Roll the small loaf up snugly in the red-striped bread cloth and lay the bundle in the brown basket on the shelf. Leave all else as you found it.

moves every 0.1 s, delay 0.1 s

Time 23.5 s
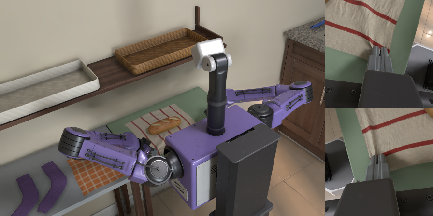C537 R530780578438574474464502593001e639717563 L473780543550574545568499427002e412687462

R491456518469527497500 L489454517483474474500
R490460520465528497500 L487458519481473471500
R488464524463527496500 L485462523479472469500
R486467527462527496500 L483465526478473468500
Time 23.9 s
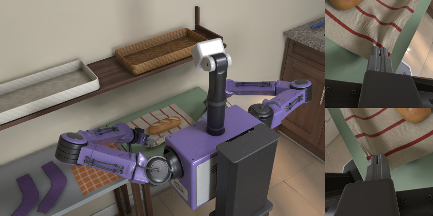C537 R527767583433568470491532594001e639716564 L469767548556568547580469449002e411688455

R485470529462526495500 L482467528478474468500
R484474531461525494500 L480472530477475469500
R484479533461524493500e480500520 L479477532476476469500e499502509
R483484535460523493500 L477484534474477469500e500506521
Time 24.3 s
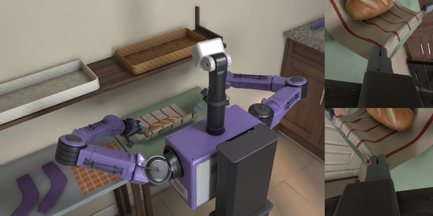C537 R523758592427558465518567572001e634715569 L464756557564559550573434484002e411689455

R482490536460522492500 L476489536474477469500
R482495536460522490500 L476495536472478470500
R482502535461521487500 L476501535471479471500
R483508534461520485500 L477508533469479472500
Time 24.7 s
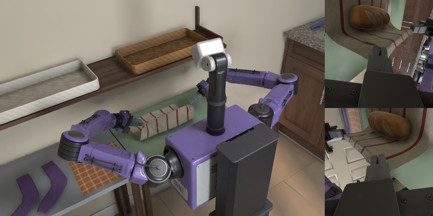C537 R517754603423549459539587531001e626715576 L456752567570550551546414522002e411691463

R484512533462520484500e467502521 L478513532468480474500
R486517530462520482500e468504518 L480517529466480475500
R488520527463520480500 L482521526465480476500
R489523523463520479500 L485524522464480477500
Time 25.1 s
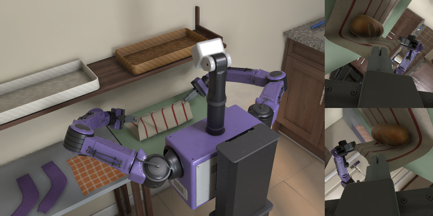C537 R512757613422545456556581484001e616715582 L449755577573546550511419558002e413693474

R491524519464520478500 L487526519464480478500
R492525515465520478500 L490527515464480480500
R494525511466520477500 L493528512463479481500
R495525507466521476500 L496527508463479482500
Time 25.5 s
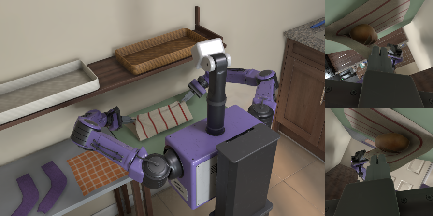C537 R508764620424546455565552444001e606715586 L445763584574546548479448583002e417697485

R496526504467521475500 L498527506462478483500
R495528501468522475500e484501504 L501529505463477484500
R494528498470522476500e486501504 L504529505465477485500
R496522498478517482500e492501502 L505523503474483489500
